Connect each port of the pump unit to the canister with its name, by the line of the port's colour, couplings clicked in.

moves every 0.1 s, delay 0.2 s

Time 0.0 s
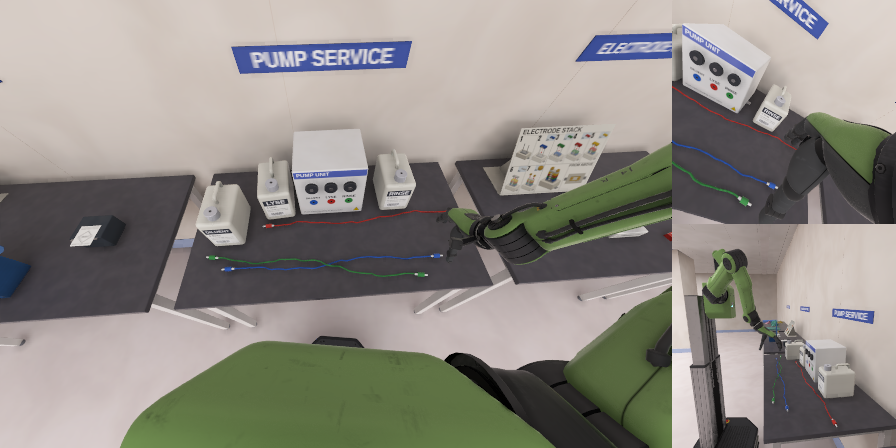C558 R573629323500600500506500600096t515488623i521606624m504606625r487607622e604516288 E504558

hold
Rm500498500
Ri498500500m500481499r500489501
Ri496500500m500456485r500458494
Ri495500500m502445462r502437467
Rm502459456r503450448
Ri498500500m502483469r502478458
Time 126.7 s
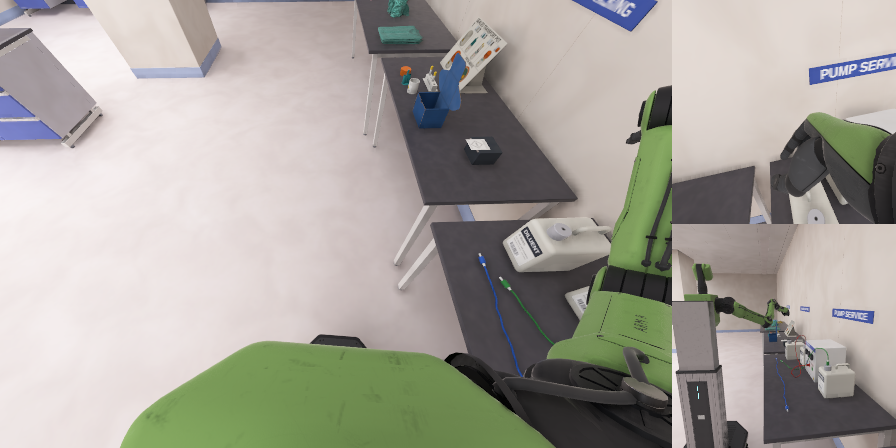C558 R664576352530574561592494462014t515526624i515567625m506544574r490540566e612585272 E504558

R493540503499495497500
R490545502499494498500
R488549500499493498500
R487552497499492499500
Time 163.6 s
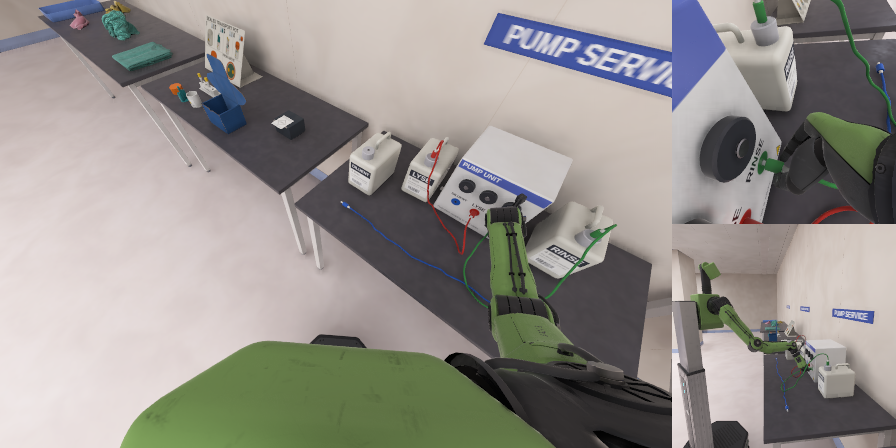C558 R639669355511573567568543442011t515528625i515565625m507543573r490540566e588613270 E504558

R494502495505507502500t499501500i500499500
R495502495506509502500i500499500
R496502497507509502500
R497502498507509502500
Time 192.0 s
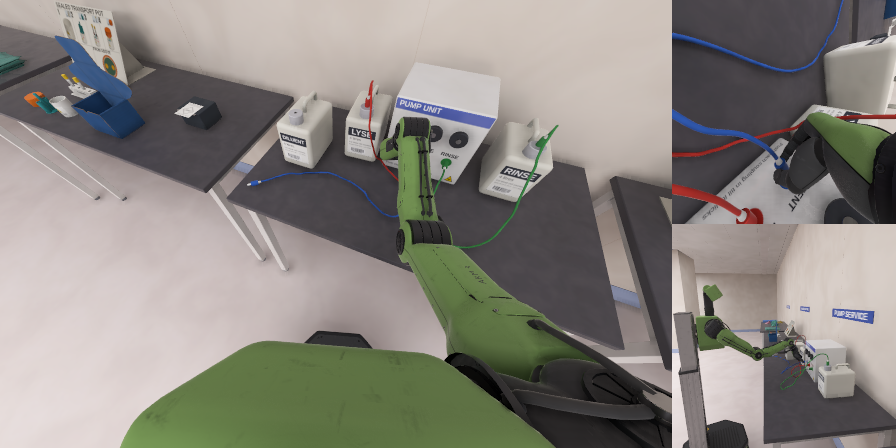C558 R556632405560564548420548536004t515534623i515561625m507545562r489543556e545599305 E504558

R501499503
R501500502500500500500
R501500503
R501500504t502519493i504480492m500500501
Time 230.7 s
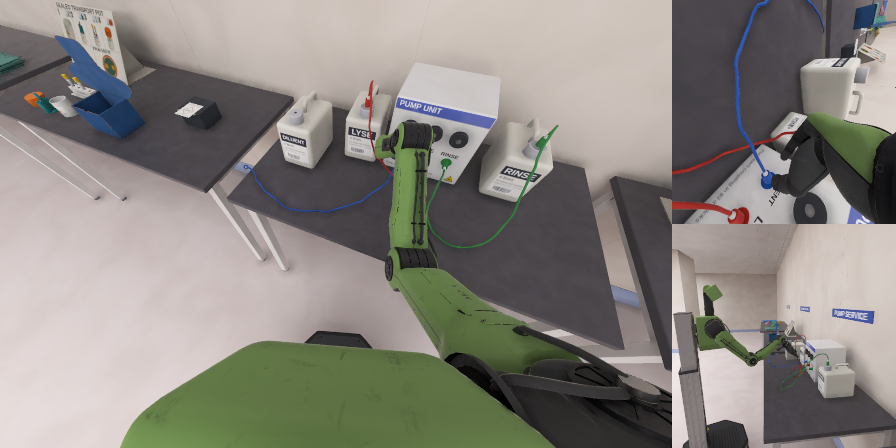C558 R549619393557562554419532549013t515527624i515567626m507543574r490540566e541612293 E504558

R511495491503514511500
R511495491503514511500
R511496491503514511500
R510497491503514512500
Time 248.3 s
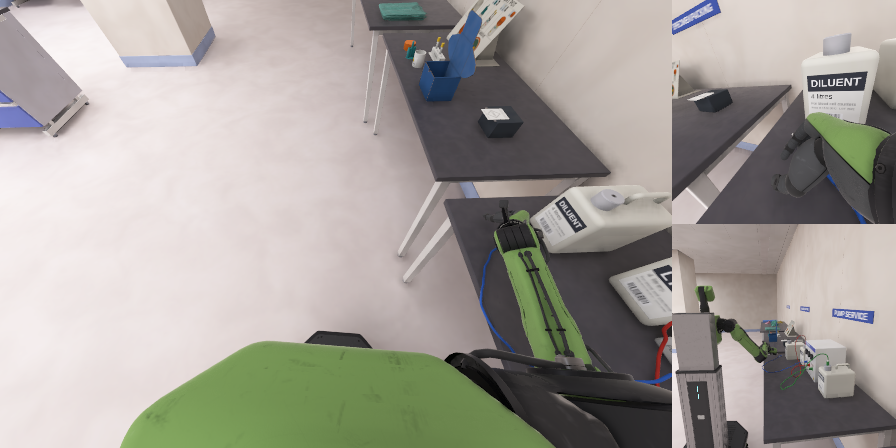C558 R624644353491573567599496517014t515527624i515567625m506543574r490540566e598613245 E504558

B500500561
B500500551
B500500538
B500500521
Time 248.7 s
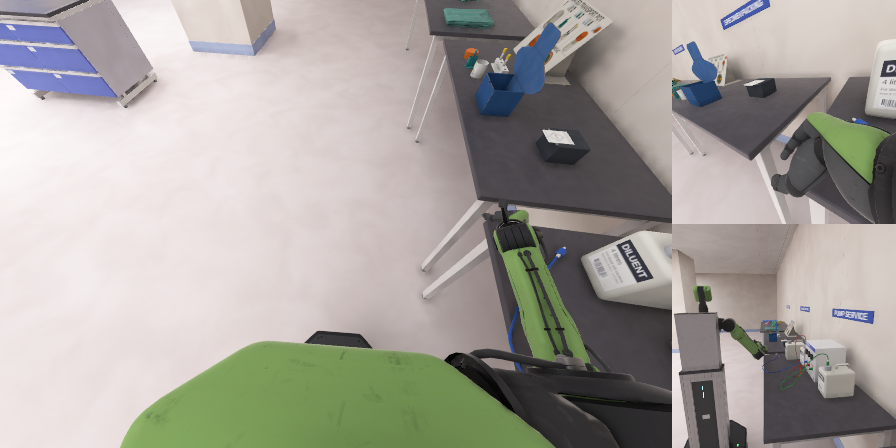C558 R624644353491573567599496517014t515527624i515567625m506543574r490540566e598613244 E504558

hold
R501500498
hold
hold
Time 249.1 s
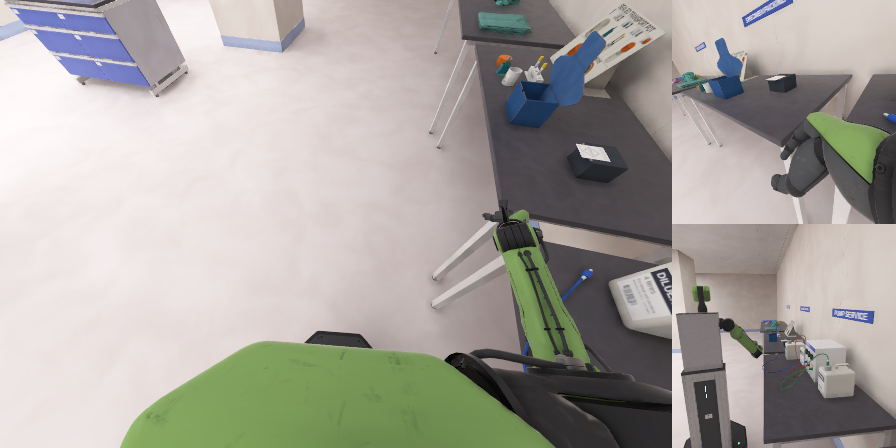C558 R624644353491573567599496517014t515527624i515567625m506543574r490540566e598613242 E504558

hold
R507495495499504500500
R514489490499508501500
R519486487499512501500
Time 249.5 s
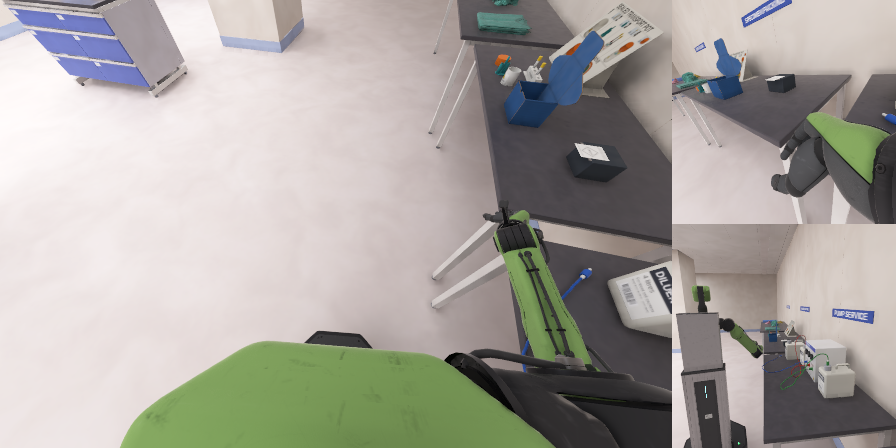C558 R624644353491573567599496517014t515527624i515567625m506543574r490540566e599613242 E504558

R521486484499514501500
R523487481499515501500
R525489477499517501500
R525492476498518501500
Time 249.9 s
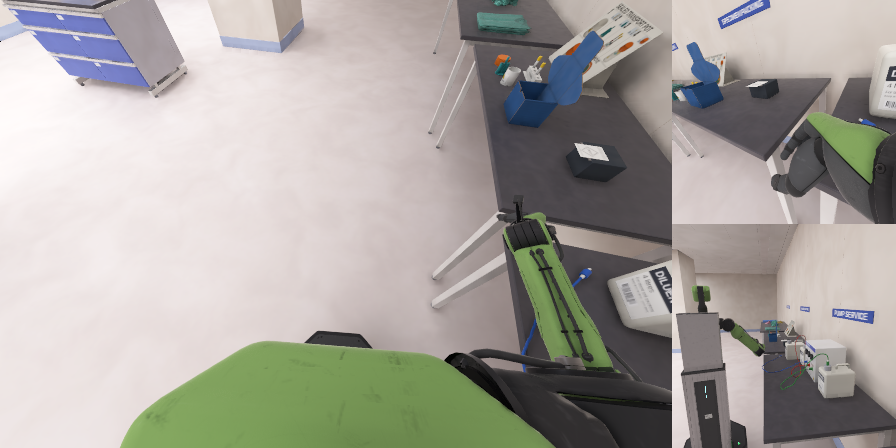C558 R634638346503574567600498498014t515527624i515567625m506543574r490540566e605607240 E504558

R524495475498518501500
R523497474499518500500
R523498473499519500500
R521499472499519500500
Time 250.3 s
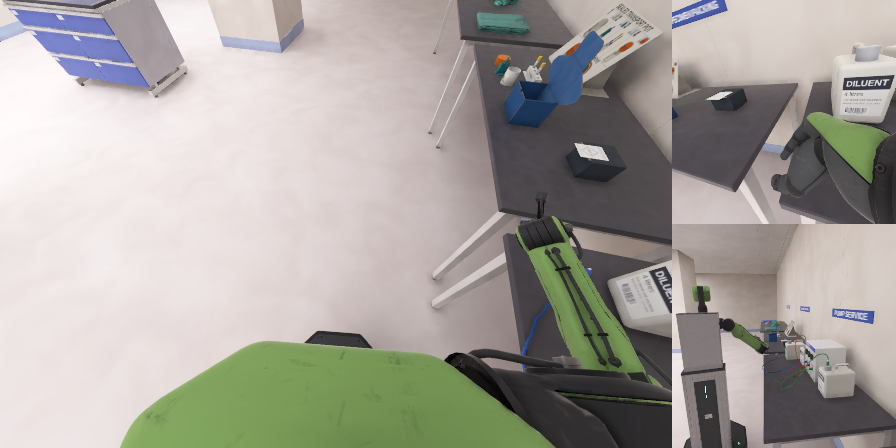C558 R645636336519576562596499471014t515527624i515567625m506543574r490540566e609602238 E504558

R520500472499518499500
R519502472499518499500
R518505471499518499500
R516507471499517499500
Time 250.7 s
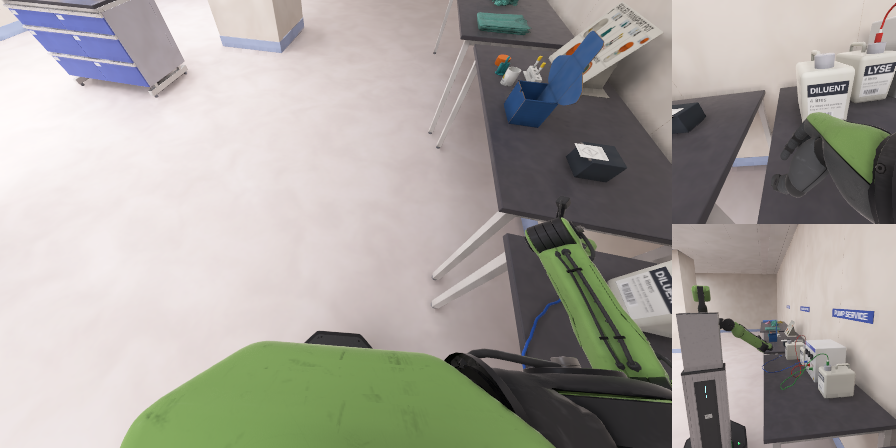C558 R655636323536576554584499446014t515527624i515567625m506543574r490540566e612599237 E504558

R514510472499516499500
R512511474499514500500
R509510477498512500500
R507508482499510500500
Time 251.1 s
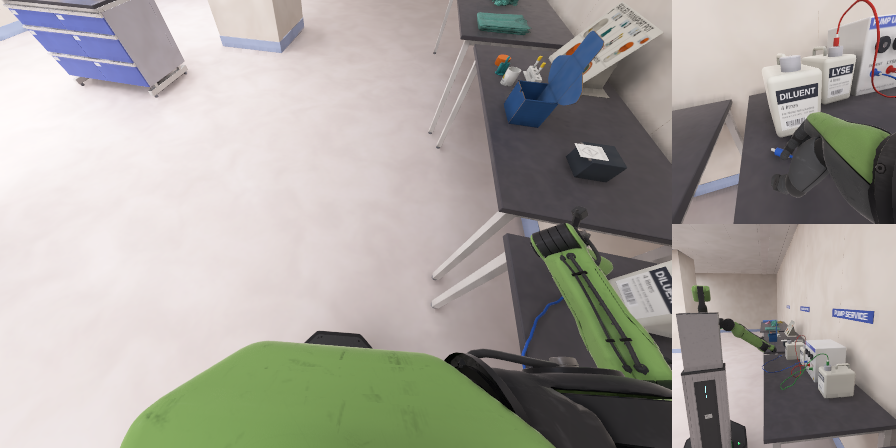C558 R662640311549576543568497427014t515527624i515567625m506543574r490540566e612599236 E504558

R505506486499508500500
R503503492
R501501498500501500500
hold
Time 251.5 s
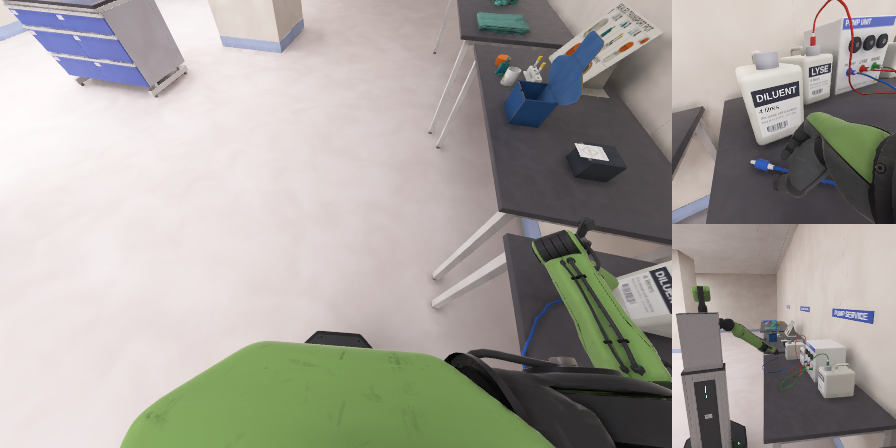C558 R665643303554577534558496418014t515527624i515567625m506543574r490540566e611600236 E504558

hold
hold
hold
R499499500
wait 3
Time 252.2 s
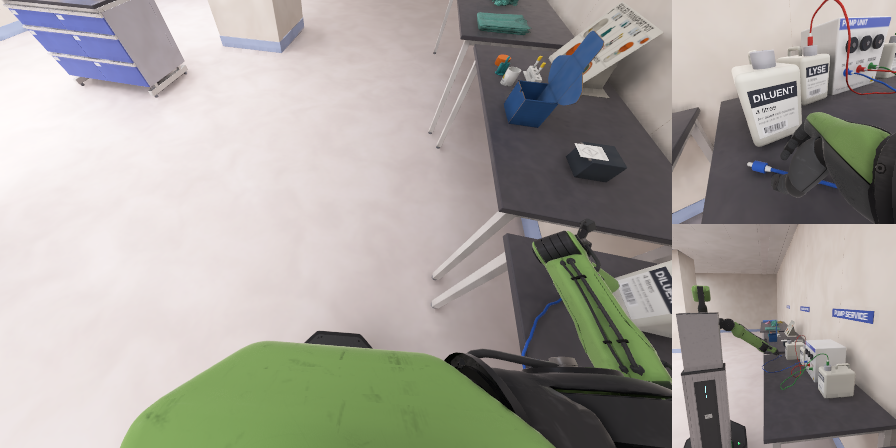C558 R665643303554577534558496418014t515527624i515567625m506543574r490540566e611600236 E504558

E492499
E470495
E438489
E405482
E380478
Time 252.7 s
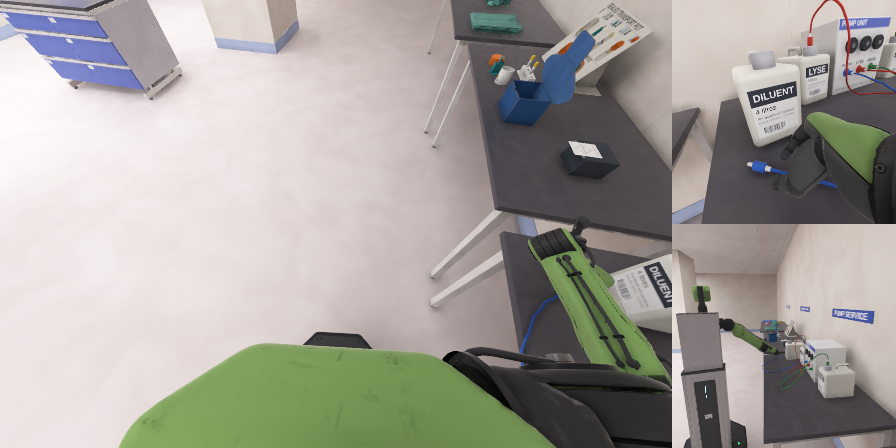C557 R660643314552577538563496422014t515527624i515567625m506543574r490540566e611600243 E500557

E367475
E369476
E386479
E416485
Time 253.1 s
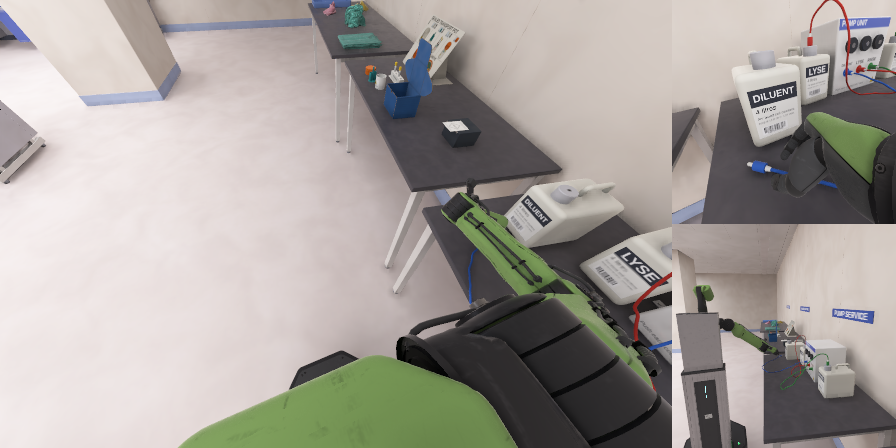C552 R602645380527577558593496463014t515527624i515567625m506543574r490540566e593601294 E471552

E452491
hold
hold
hold
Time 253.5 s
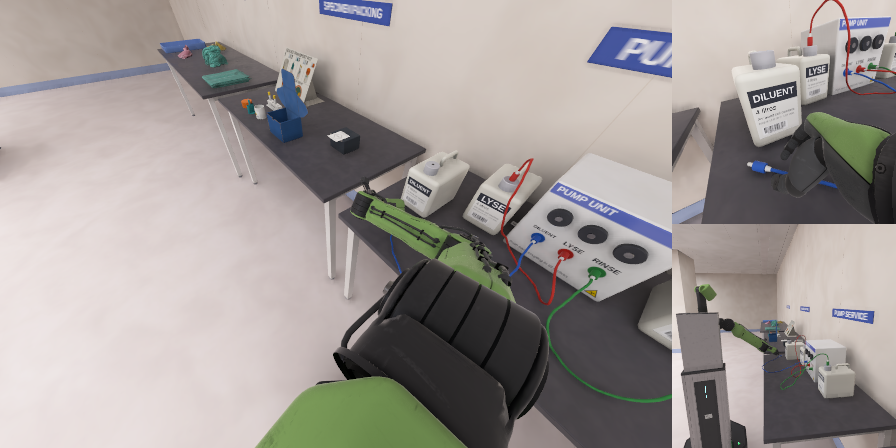C548 R547646404506577564600496496014t515527624i515567625m506543574r490540566e567602320 E452548

hold
hold
hold
R502502507
R504504513500500501500
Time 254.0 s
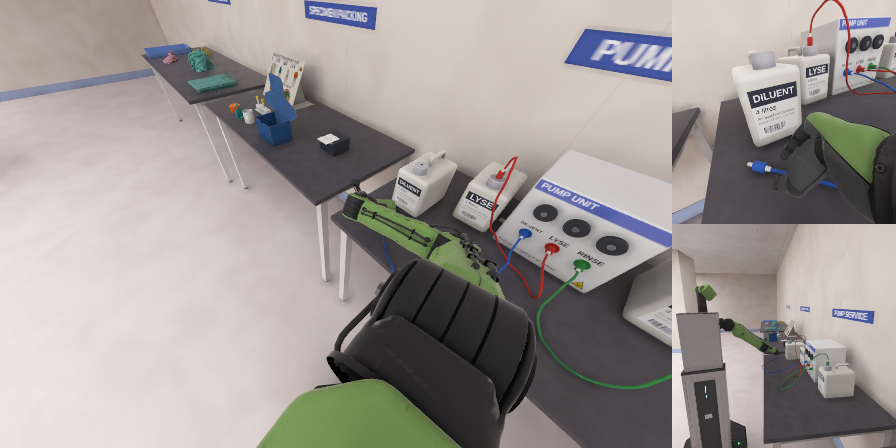C548 R542646405504577564600496499014t515527624i515567625m506543574r490540566e565602322 E450548

R506506517500501502500
R507507517
R507508515499500502500
R505510512499500502500
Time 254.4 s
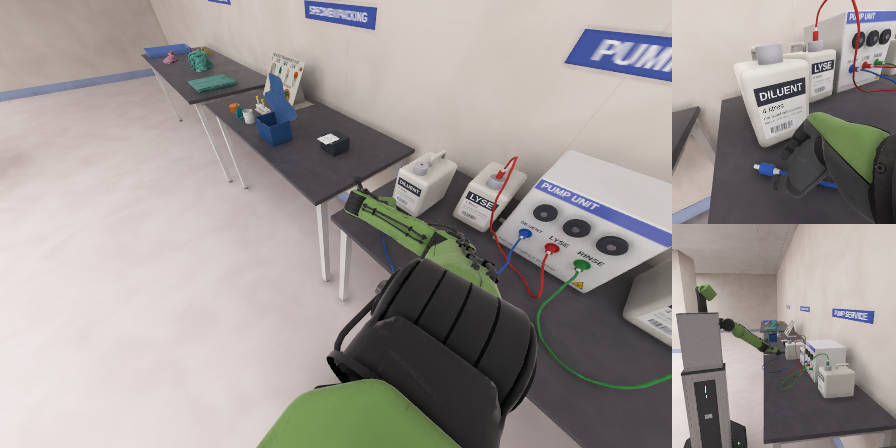C548 R545649412503577564600498498014t515527624i515567625m506543574r490540566e562603324 E450548

R503511508499500502500
R502510505500499502500
R501509503500499502500
R501507502
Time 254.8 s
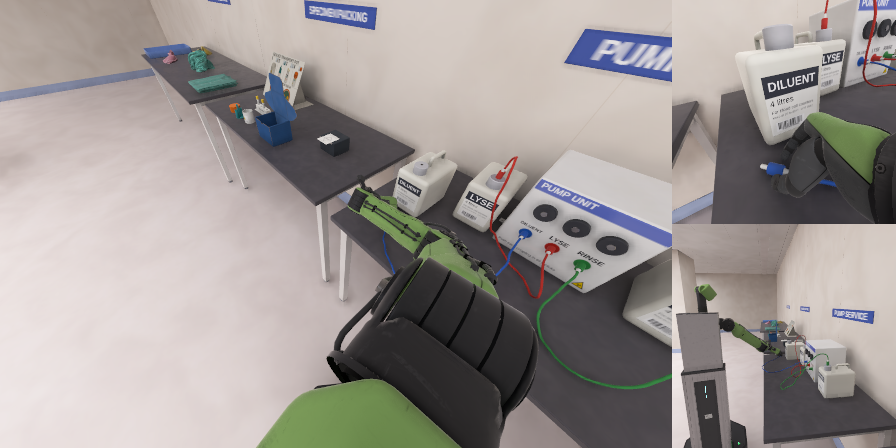C548 R546653416501578563600501498014t515527624i515567625m506543574r490540566e559604325 E450548

R500503501
hold
hold
Rt500503500i500496500
Rt500504500
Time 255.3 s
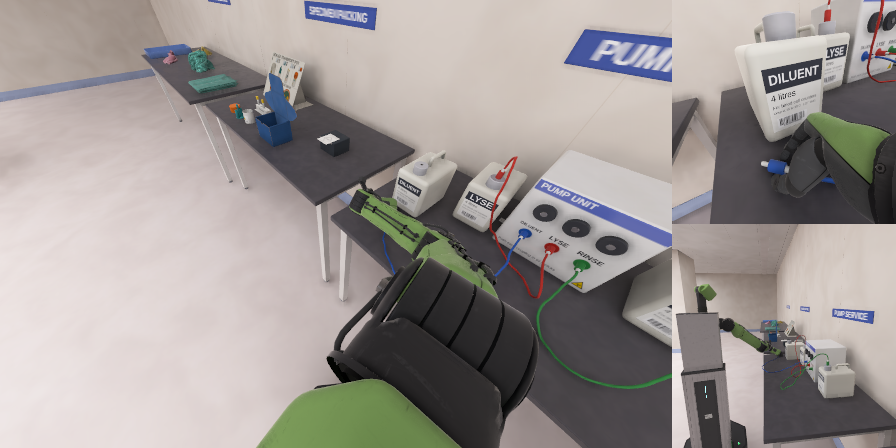C548 R546655417499578563600502499013t515527624i516567625m506543574r490540566e558604325 E450548

R499502500i500495500
Rt500504500i500495500
Ri500495500
Rt500503500
Rt500507498i501491497
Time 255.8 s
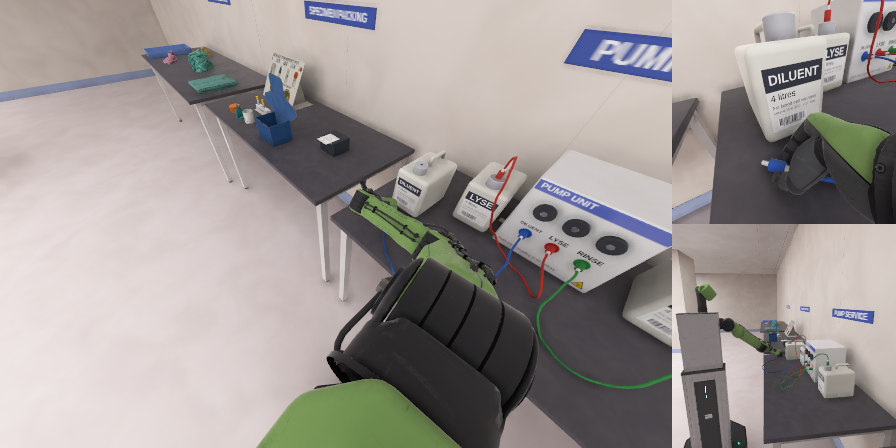C548 R546655417499578563600502499007t515531624i516563626m506543574r490540566e558604325 E450548

Rt502522492i504476490m500500497r500500497
Rt504534483i507465481
Rt504534483m500500497r500500497
Rt505535483i503465480m500500497r500500497
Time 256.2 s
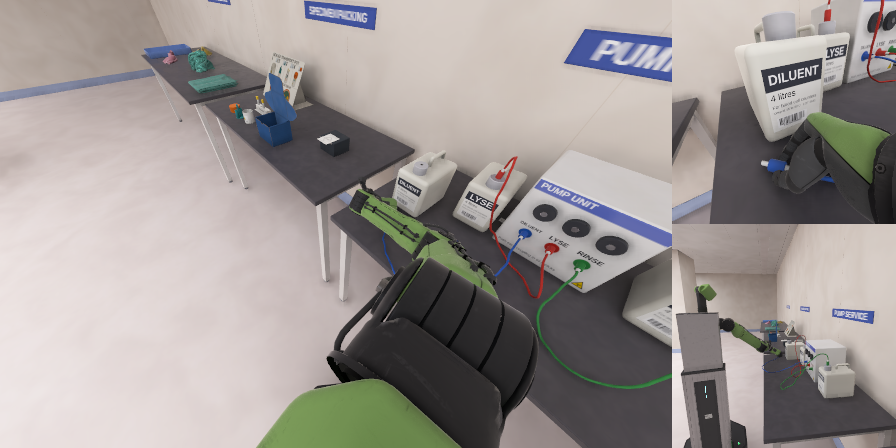C548 R546655417499578563600502499004t516533624i520560626m506544573r490541564e558605325 E450548

Rm500500497
Rt505533484i507466482m500500497r500500497
R500501500t504529487i505471485m500500497r500501497
R500496500500500499500t504527489i505473487m500500497
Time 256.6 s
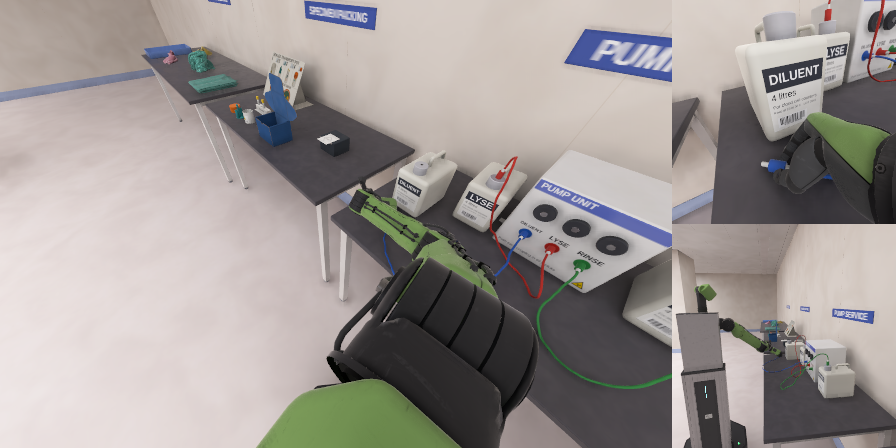C548 R546655417499578563600502499003t515533624i516559625m506544569r490541561e558605325 E450548

R500489500500501498500t504525490i505474488m500500497r500501497
R500481500501501497500t503521492i503478491m500500497
R499475500502501497500t502513496i502486495m500500497r500501498
R499470500501502496500t502510498i502490497m500501498
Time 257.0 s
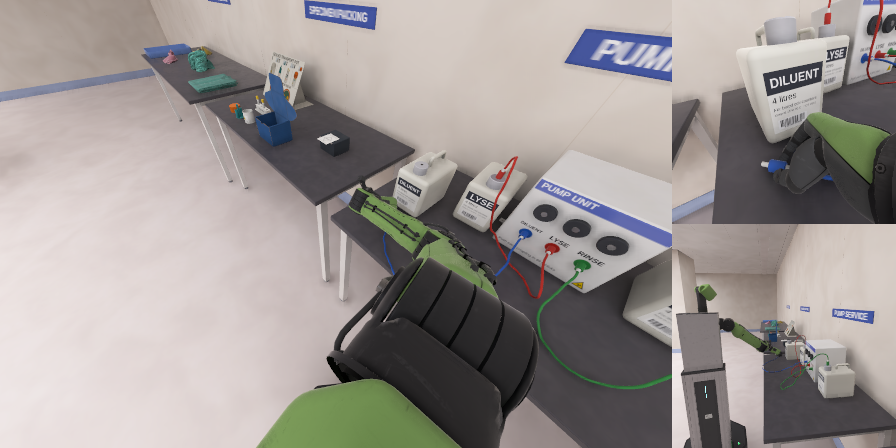C548 R546652416501578563600500498004t515533624i516560625m506544565r490542557e559603325 E450548

R498467500500501495500r500501499
R495466503497497493500t502511497
R493469504493494492500
R492473506490491491500
